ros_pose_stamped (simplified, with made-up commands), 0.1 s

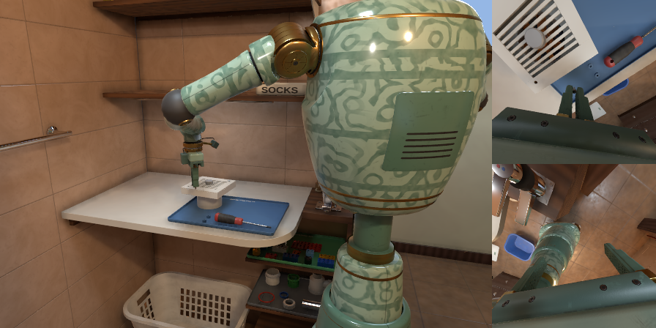R 239 -169 201, 0 0 -100, 21 -98 0, 110. L 413 457 128, 0 -1 -100, -99 -15 0, 8. Base. Camera -780 511 514, 95 -19 -26, -20 -98 0
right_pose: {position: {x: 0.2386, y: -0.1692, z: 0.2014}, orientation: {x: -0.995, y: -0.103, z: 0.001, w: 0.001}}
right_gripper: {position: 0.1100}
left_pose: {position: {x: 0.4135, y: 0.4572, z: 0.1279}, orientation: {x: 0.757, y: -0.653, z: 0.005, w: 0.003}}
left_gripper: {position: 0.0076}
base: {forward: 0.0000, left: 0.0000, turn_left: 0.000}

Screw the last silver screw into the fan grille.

right_pose: {position: {x: 0.2385, y: -0.1693, z: 0.2014}, orientation: {x: -0.995, y: -0.103, z: 0.001, w: 0.001}}
left_pose: {position: {x: 0.4617, y: 0.4721, z: 0.1243}, orientation: {x: 0.861, y: -0.509, z: 0.006, w: 0.000}}
left_gripper: {position: 0.0003}
base: {forward: -0.0001, left: 0.0000, turn_left: 0.000}
